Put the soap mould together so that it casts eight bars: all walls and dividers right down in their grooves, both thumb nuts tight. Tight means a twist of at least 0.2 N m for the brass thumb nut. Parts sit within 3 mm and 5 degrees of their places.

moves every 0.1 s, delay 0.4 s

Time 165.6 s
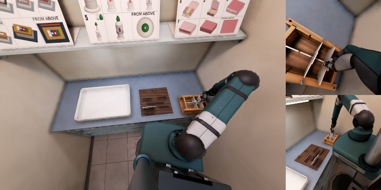C562 R644715349497588452524547585000t537541623i520544619m505536571e604586310

Ri500501500
Rt495498501
Ri500502501
Ri500503502
hold
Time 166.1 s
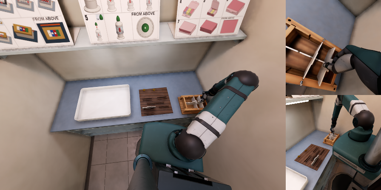C562 R644716349497588452524547585000t535538623i520543617m505536571e604586311

Ri500503502
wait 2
Rt512492497i501500499
Rt512489496i501499499
Rt511489496
Rt508496498
Rt506503499i499498500
Rt505506500
Rt504505499i499498500
Rt506503498i499499500
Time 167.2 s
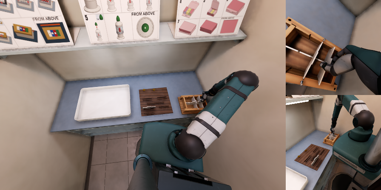C562 R644716349497588452524547585000t546529620i521543617m505536571e604586311

Rt508502496i499501500
Rt509502496i500502500
Rt509502496
Rt506500498
R500499499t502499500
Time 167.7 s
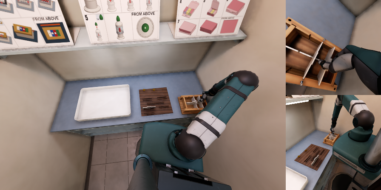C562 R644716349497588452524547585000t555533618i520542618m505536571e604586311

R502496500t499498501
R504492500
R499485500500498500500t499499501
R489480500500496500500
R467485500500489499500
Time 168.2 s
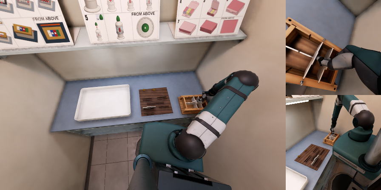C562 R644716349497588452524547585000t566534614i520544618m505536571e604586311

R447494499499482498500
R436499498499479498500
R434500498499478499500
R433500497499478499500
R432500497499478499500
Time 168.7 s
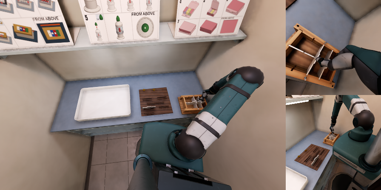C562 R638709349502588452518547586000t564532615i520544618m505536571e600578310

R432500498499478499500
R432500498499477499500
R431501497500477499500
R430501497500478499500
R430500497500478500500
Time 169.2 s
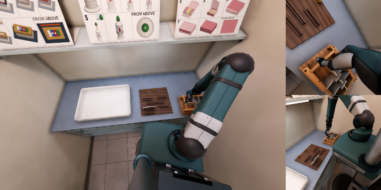C562 R608709347522587455487548587000t564532615i520544618m505536571e582568316

R430500497500478500500
R430500496500478500500
R429500495500478500500
R429500495501478500500
R429501495501478500500
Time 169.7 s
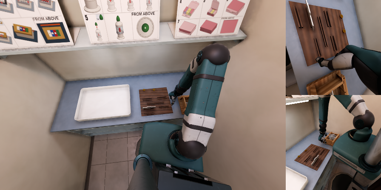C562 R569709346542586470450549572000t564532615i520544618m505536571e560563322

R430501494500478500500
R435502494500479500500
R453508495500486500500
R473513497500493500500
R488510499
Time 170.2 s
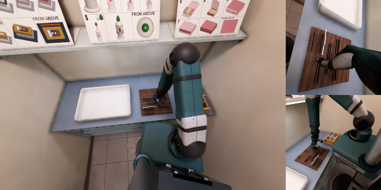C562 R534708344551586491426549546000t564532615i520544618m505536571e534563321

R495504500501499501500
hold
R499500499500500500500
hold
hold
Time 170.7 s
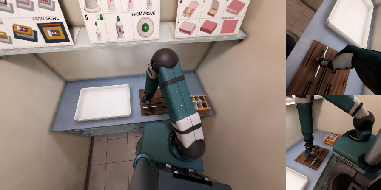C562 R514712343552585503418550528000t564532615i520544618m505536571e519567319

R500508498t501498500
R500516496
R501520497
R500520498
R500515497
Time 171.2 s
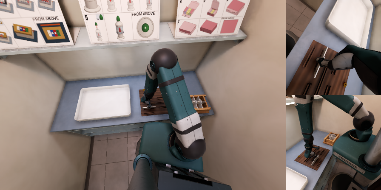C562 R513712343552585503417549528000t564532615i520544618m505536571e518567319

R500510497
R500505498
hold
hold
Rt493496503
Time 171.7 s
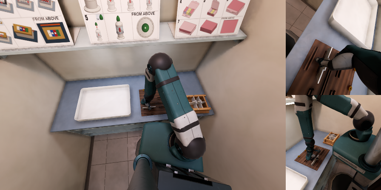C562 R513722341552585503417549528000t565531615i520544618m505536571e516575323

hold
Rt492507502
Rt492508502
Rt492508502
Rt493507501
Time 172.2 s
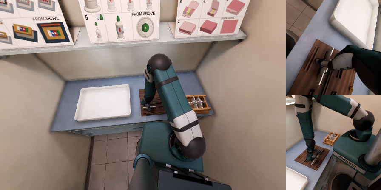C562 R513723341552586503417549528000t562529617i520544618m505536571e516576324

Rt493505501
Rt493503501
Rt493502501
Rt493501501
Rt493500502
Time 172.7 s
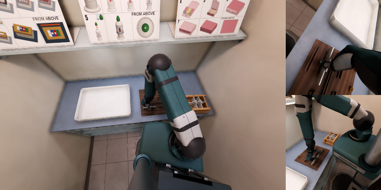C562 R513723341552586503417549528000t550538620i520544618m505536571e516576324

Rt493499502
Rt493498502
Rt493497503i500499500
Rt493498502
Rt493499502
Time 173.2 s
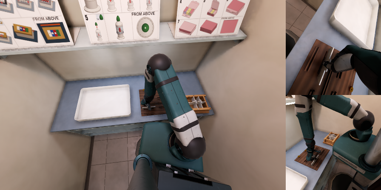C562 R513723341552586503417549528000t539540622i520544618m505536571e516576324

Rt493498502i500498499
hold
Rt494498501
R500499499
R500494499
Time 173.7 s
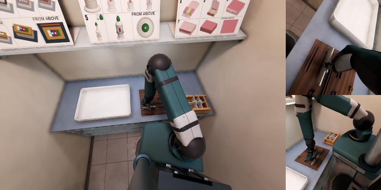C562 R513723341552586503417549528000t534537625i520544618m505536571e516576324

R500486500
R500477500
R500471499
R500466500t499504499i500500499
R501463500t501504498
R501468500t501505498
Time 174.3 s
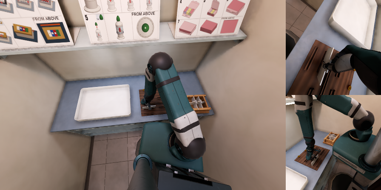C562 R513719341552586503417549528000t532535625i520543618m505536571e516573322

R501476500t500506498i500498499
R501488500t501507498i500497499
R500496501
hold
hold
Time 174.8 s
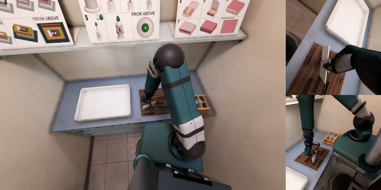C562 R513702341552586504417549528000t533536624i520544618m505536571e520558313

R515500504499508500500
R532499509497517500500
R550499513496526501500
R564498516495532501500
R574498516495536501500
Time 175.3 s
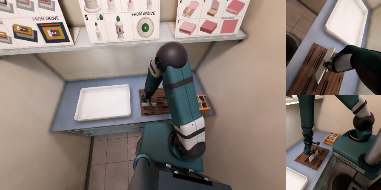C562 R513699341552586503417549528000t536539623i520544618m505536571e521555311

R580499515495537501500
R584500513495537501500
R587500511495537502500
R589499507495537502500
R591500503496537502500
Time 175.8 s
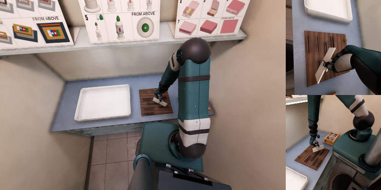C562 R544699347542585469443552564000t536540623i520544618m505536571e540556316

R592500500496537502500
R591501496496537502500
R586502493496535502500
R575504492497531502500
R547512494498519501500
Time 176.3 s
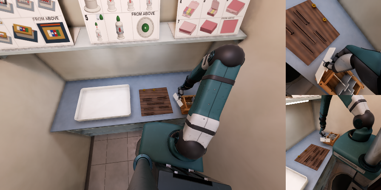C562 R589699350506582443494558581000t536540623i520544618m505536571e571561317

R519518498500508500500
R504513501
hold
hold
hold
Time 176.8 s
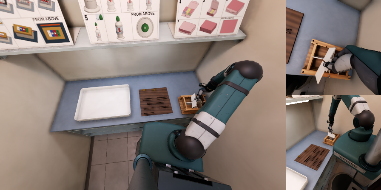C562 R623702347473578443531563571000t536540623i520544618m505536571e595574312

hold
hold
hold
R499500500501498499500
R498500501502495499500
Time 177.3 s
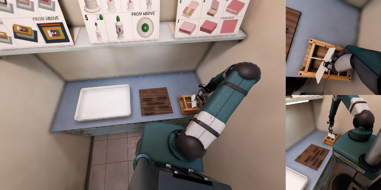C562 R624704347473578444532562571000t536540623i520544618m505536571e596576312

R497499501502494499500
R497499501502495499500
R498499501502495498500
R498499501502494498500
R497499500502494498500
R498499501502495498500
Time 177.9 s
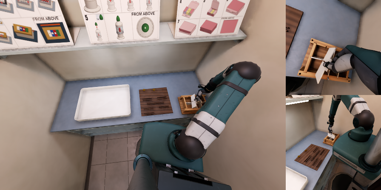C562 R624704347478580444529561574000t536540623i520544618m505536571e596575312

R498499501502495498500
R498499500502494498500
R497499500501494499500
R497500500501495499500
hold
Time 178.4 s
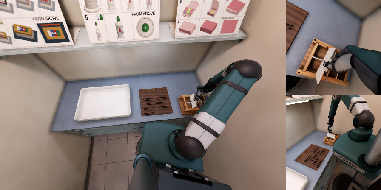C562 R623704348486582445524557579000t536540623i520544618m505536571e594573312

hold
hold
hold
hold
R500502500501500499500
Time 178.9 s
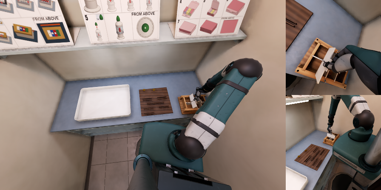C562 R622704348493584446518554582000t536540623i520544618m505536571e593572312

R500503500
R500504499
R500504499
R500503498
hold
R500501499
R500503500
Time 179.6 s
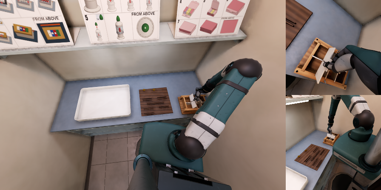C562 R622705348494585447518553583000t536540623i520544618m505536571e593572312

R499504501
R499504501
hold
hold
hold
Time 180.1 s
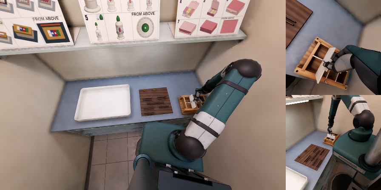C562 R622707347494585447518553583000t536540623i520544618m505536571e594573312

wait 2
R498501500
R495502501
R494503501
R495503501
R497505501
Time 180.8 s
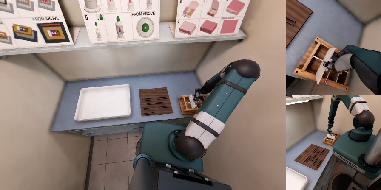C562 R622708348494585447518553583000t536540623i520544618m505536571e594574313

R499508501
R500511501
R500511500
R500511500
R500509500
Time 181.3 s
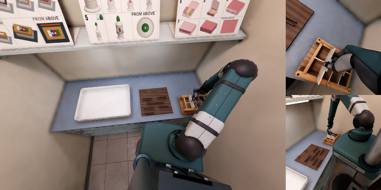C562 R619710348493585447518553583000t536540623i520543618m505536571e593575314

R500505500
hold
hold
Rt489496503i500499500
Rt486494503
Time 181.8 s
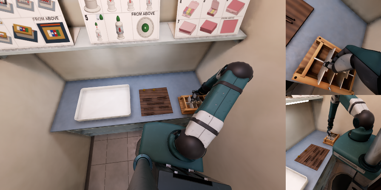C562 R619715348493584447518553583000t536540623i520543618m505536571e594579316

Rt486492503i501499499
hold
Rt488495501i501500498
Rt489497501
R499500499500499500500t497491500i499501499
Rt506485499i500502501
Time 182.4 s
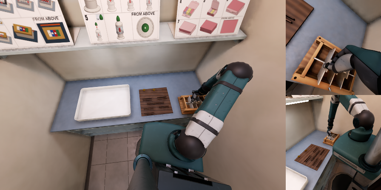C562 R619715348493585447518553583000t534537625i520543618m505536571e594579316

Rt506485499i499503503
Rt506484498i499501502
Rt507501498
Rt506509499i500499500
Rt506513499i501499499
